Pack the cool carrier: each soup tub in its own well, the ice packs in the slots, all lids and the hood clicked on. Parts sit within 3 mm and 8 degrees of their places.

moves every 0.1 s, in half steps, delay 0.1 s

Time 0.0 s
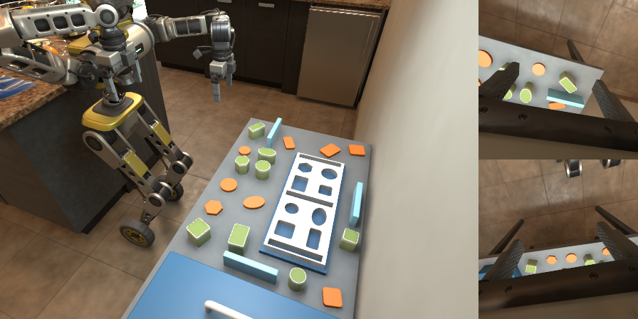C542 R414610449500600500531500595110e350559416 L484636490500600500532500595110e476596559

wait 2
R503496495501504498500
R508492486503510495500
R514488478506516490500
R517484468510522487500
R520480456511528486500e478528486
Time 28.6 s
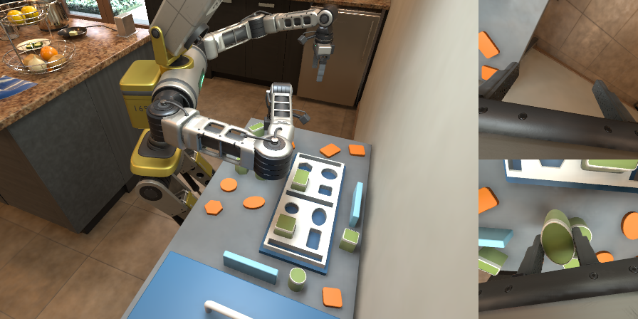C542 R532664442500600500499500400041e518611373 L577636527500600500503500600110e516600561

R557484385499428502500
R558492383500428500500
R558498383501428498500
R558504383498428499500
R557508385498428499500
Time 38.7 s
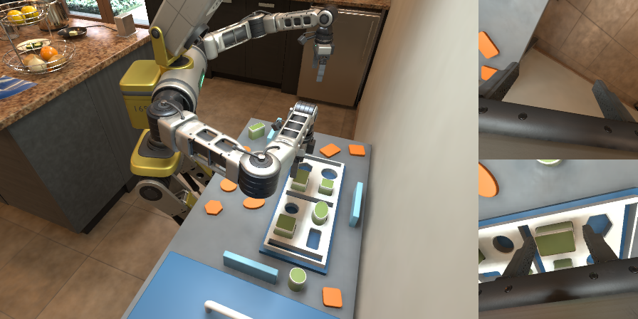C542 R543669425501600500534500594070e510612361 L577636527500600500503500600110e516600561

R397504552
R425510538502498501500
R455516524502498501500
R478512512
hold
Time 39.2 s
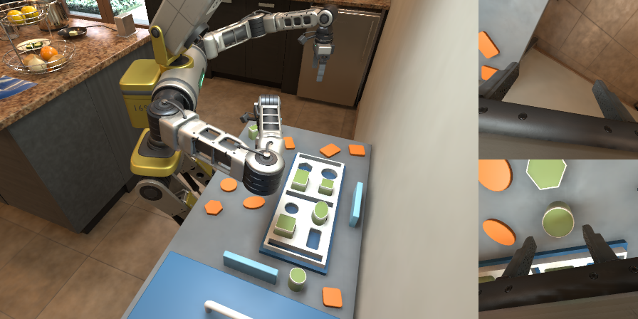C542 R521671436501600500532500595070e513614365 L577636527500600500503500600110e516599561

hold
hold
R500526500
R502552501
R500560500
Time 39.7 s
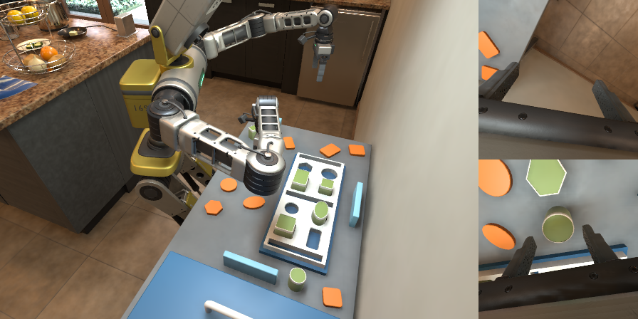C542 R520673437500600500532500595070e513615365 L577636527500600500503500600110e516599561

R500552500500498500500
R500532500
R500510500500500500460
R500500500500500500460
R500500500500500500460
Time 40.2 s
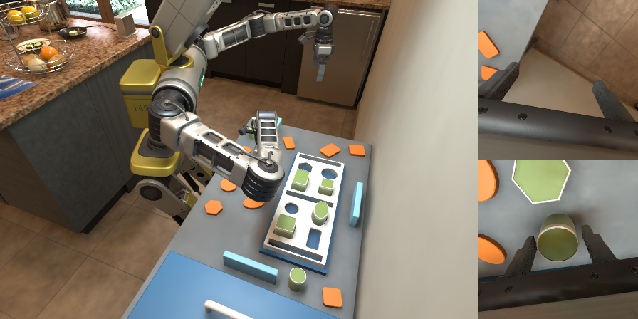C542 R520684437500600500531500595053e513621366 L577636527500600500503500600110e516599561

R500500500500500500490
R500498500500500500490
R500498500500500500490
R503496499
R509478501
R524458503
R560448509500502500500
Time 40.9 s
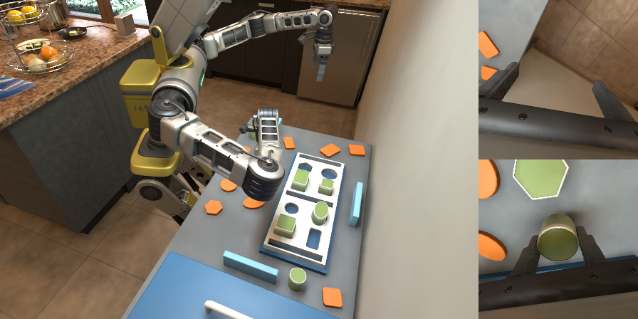C542 R521681437500600500531500595052e513620366 L577636527500600500503500600110e516599561

R598448513
R620458508500504500500
R625470500
R627478489501504498500
R628484480
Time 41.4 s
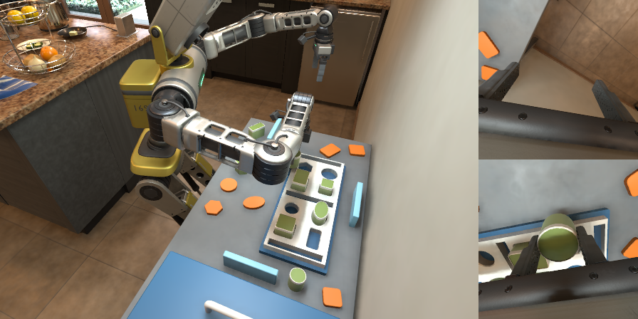C542 R549670439499600500534500594052e518614373 L577636527500600500503500600110e516599561

R624488471499502497500
R611490465499502497500
R583498469499502497500
R554506477
R526508488
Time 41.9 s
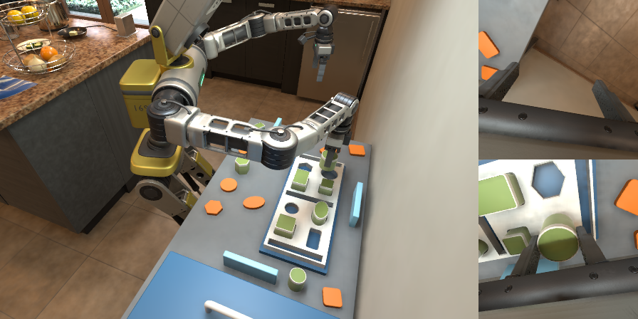C542 R576668432500600500536500593052e522612383 L577636527500600500503500600110e516599561

R508504495498502499500
hold
hold
R500518500
R500534500
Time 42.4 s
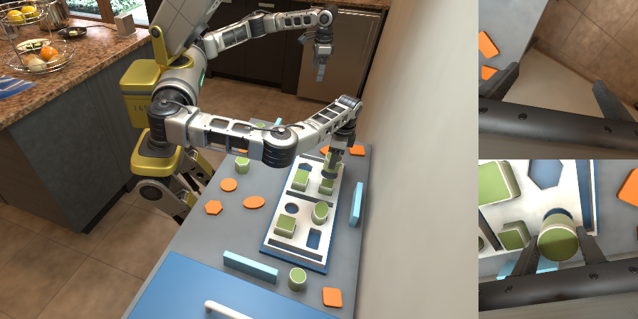C542 R578669431500600500537500593052e523612385 L577636527500600500503500600110e516599561

R500538500
R500528500
R500524500
R500522500
R500520500
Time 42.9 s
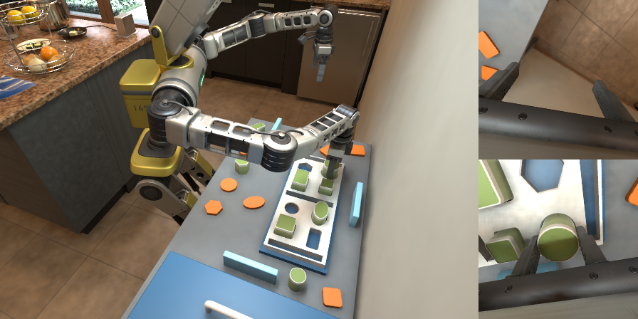C542 R578677431500600500537500593052e523616385 L577636527500600500503500600110e516599561

R500516500
hold
hold
R498502499500500500510
R498500499500500500508
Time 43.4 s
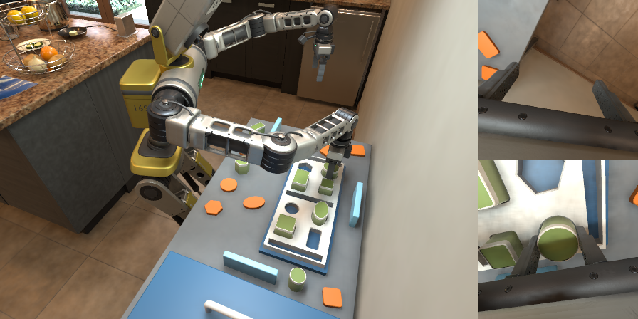C542 R578680431500600500537500593052e523618386 L577636527500600500503500600110e516599561

R500498500
R500490500
R500472500
R499452502500502500500
R489430514500512500500
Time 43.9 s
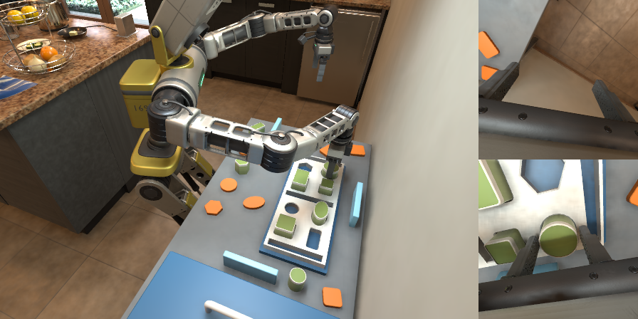C542 R578676431500600500537500593060e523616385 L577636527500600500503500600110e516599561

R472422530500528500500
R451448552500550500500
R432482571500568500500
R423502582500576500500e507494519
R423504582500578500487e508494526
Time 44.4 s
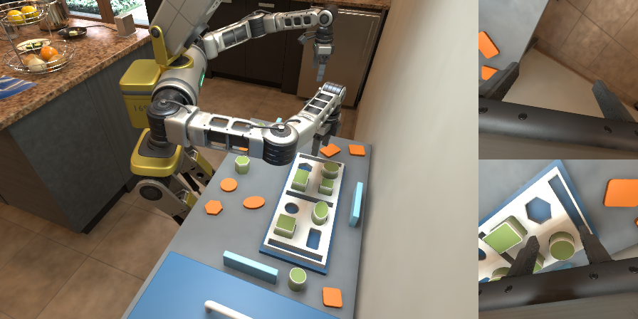C542 R566663444501600500571500571060e523610385 L577636527500600500503500600110e516599561

R423504582502580501500e509502534
R423504582502580501500
R423506582502580501500
R425506583500580500500
R425504583500580500500
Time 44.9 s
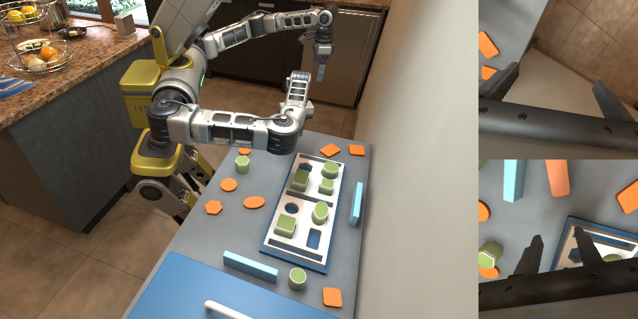C542 R545665465500600500600500506047e525610394 L577636527500600500503500600110e516600561

R423504582502580501500
R423504582502580501500
R423506582500578500500
R427508577500576500500
R435512570500568500500
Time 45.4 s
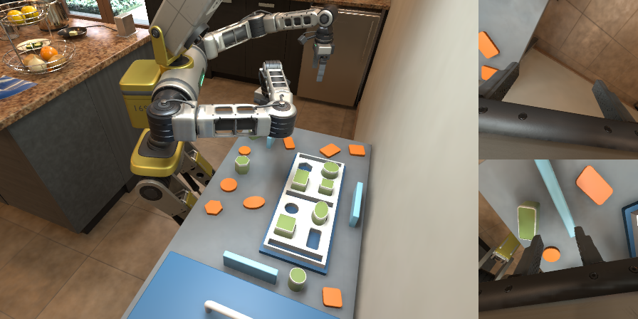C542 R525666487500600500579500439047e526612413 L577636527500600500503500600110e516600561

R457522546502546501500
R478530524502524501500
R493522507500510500500
R499508502
hold
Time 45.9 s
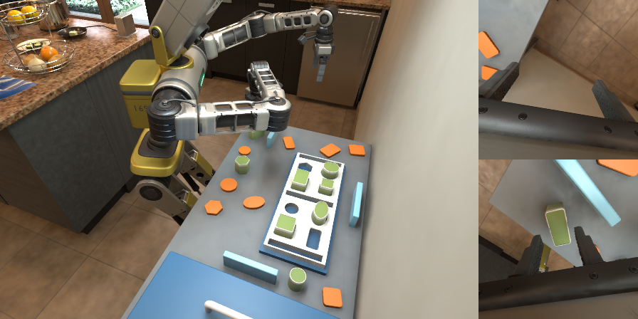C542 R517671496500600500557500418047e524615424 L577636527500600500503500600110e516600561

hold
R499526497
R499550497
R501560498
R500552500
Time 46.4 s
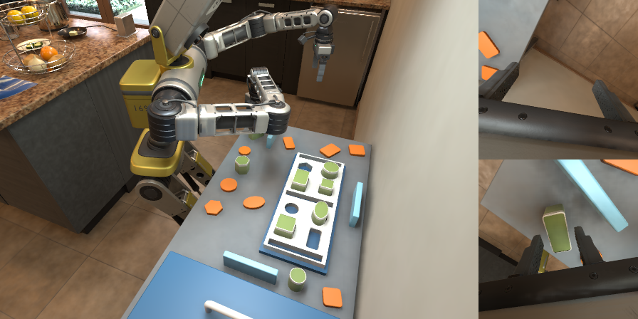C542 R517678495500600500557500418047e524617424 L577636527500600500503500600110e516600561

R500530500
R500510500502502501460
R500500500502502501460
R500500500500500500460
R500498500500500500490
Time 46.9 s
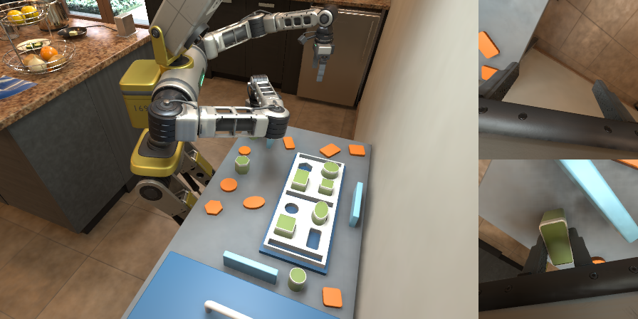C542 R517684495499600500557501418031e523621424 L577636527500600500503500600110e516600561

R500498500500500500490
R500500500500500500490
R500496500
R500476496
R503450488500498500500
R511424467500496500500
R518410441500492500500
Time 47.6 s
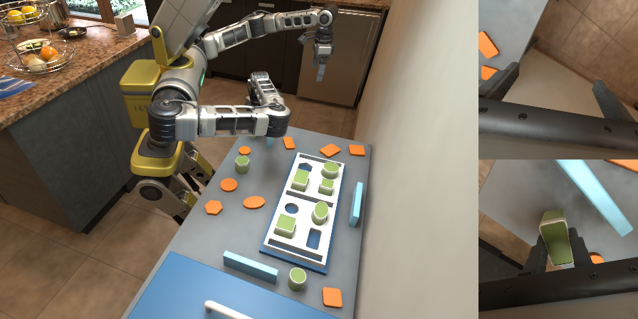C542 R517679494500600500557501418031e524618422 L577636527500600500503500600110e516600561

R524426411500488500500
R529456389500486500500
R532480376499484502500
R533490375499482502500
R534494373497482501500
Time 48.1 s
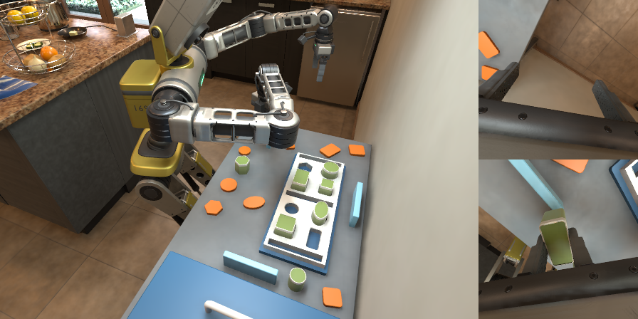C542 R524663470500600501566501425031e526610398 L577636527500600500503500600110e516600561

R532496372498484499500
R532496372500484500500
R534494373499484502500
R534494373499484502500
R533496375498484499500
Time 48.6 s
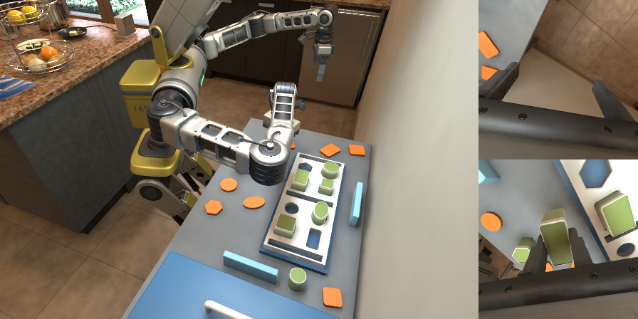C542 R533661436500600501577501436031e514610366 L577636527500600500503500600110e516600561

R533498375498482499500
R535498376500482500500
R533500375500484500500
R534500373498484499500
R534500373498482499500
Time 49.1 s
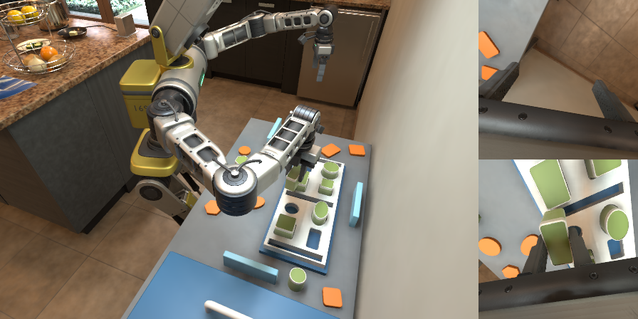C542 R542661403500600501586501448031e496610347 L577636527500600500503500600110e516600561

R535500376499482502500
R530510382500484500500
R527522395498486499500
R519534427498490499500e491502495
R511536462498494499500
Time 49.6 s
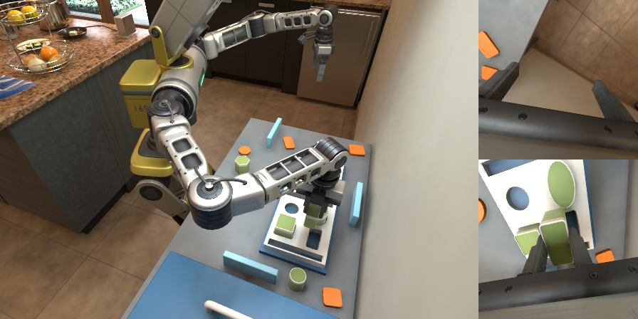C542 R551663371499600500592501461031e486611341 L577636527500600500503500600110e516600561

R505522489
R501508498
hold
hold
R502518501
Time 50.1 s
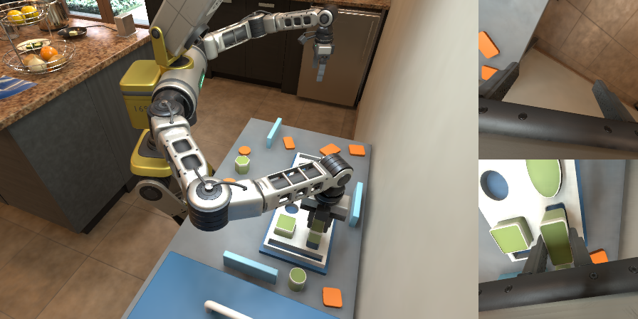C542 R553668366500600500593500464031e485611340 L577636527500600500503500600110e516600561

R502534501
R502536501
R502528501
R500524500
R500524500
